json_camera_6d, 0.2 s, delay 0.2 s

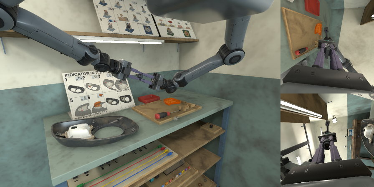R 12 -91 799, -83 -23 -50, -32 94 11, 22. L -16 -99 780, 74 19 64, 35 -93 -12, 23. Base. Camera 1217, -2 -96 -26
{"right": {"position": [0.012, -0.091, 0.799], "rotation": [-0.445, -0.253, 0.859, -0.324, 0.940, 0.108], "gripper": 0.022}, "left": {"position": [-0.016, -0.099, 0.780], "rotation": [-0.571, -0.313, 0.759, 0.345, -0.930, -0.123], "gripper": 0.023}, "base": [0.000, 0.000, 0.000]}

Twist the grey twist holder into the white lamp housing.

{"right": {"position": [0.012, -0.091, 0.799], "rotation": [-0.445, -0.253, 0.859, -0.324, 0.940, 0.108], "gripper": 0.000}, "left": {"position": [-0.016, -0.099, 0.780], "rotation": [-0.572, -0.312, 0.759, 0.345, -0.930, -0.123], "gripper": 0.000}, "base": [0.000, 0.000, 0.000]}
